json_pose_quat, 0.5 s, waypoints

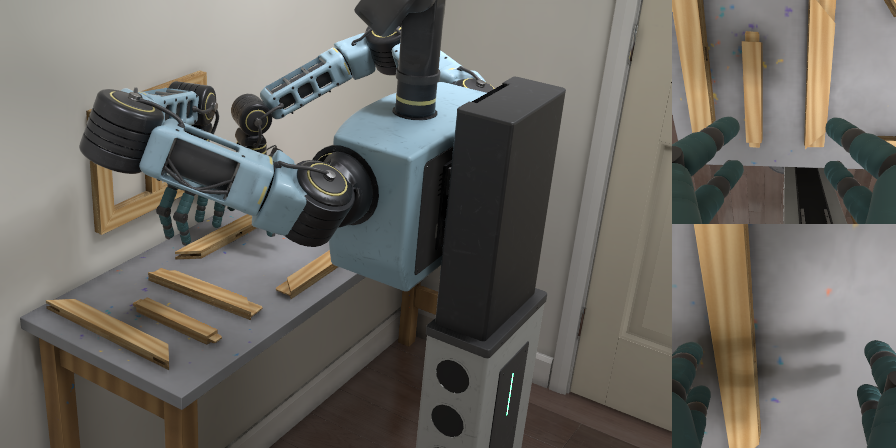R 491 -155 57, 0 0 -100, -100 1 0, 112, tips 19 -66 131, 19 66 131, -19 66 131, -19 -66 131. L 402 117 175, -1 1 -100, 2 -100 -1, 61, tips 19 37 131, 19 -40 131, -19 -40 131, -19 40 131. Base. Camera -636 1265 967, 49 -75 -45, -83 -56 5
{"right": {"position": [0.491, -0.155, 0.057], "rotation": [0.001, 0.703, -0.712, 0.001], "gripper": 0.112, "thumb": [0.019, -0.066, 0.131], "index": [0.019, 0.066, 0.131], "middle": [-0.019, 0.066, 0.131], "ring": [-0.019, -0.066, 0.131]}, "left": {"position": [0.402, 0.117, 0.175], "rotation": [0.004, -1.000, -0.010, 0.004], "gripper": 0.061, "thumb": [0.019, 0.037, 0.131], "index": [0.019, -0.040, 0.131], "middle": [-0.019, -0.040, 0.131], "ring": [-0.019, 0.040, 0.131]}, "base": [0.000, 0.000, 0.000]}

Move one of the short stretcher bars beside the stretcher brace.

{"right": {"position": [0.491, -0.155, 0.056]}, "left": {"position": [0.427, 0.064, 0.056], "rotation": [0.000, -1.000, -0.021, -0.002], "gripper": 0.052, "thumb": [0.019, 0.035, 0.131], "index": [0.019, -0.034, 0.131], "middle": [-0.019, -0.034, 0.131], "ring": [-0.019, 0.035, 0.131]}}
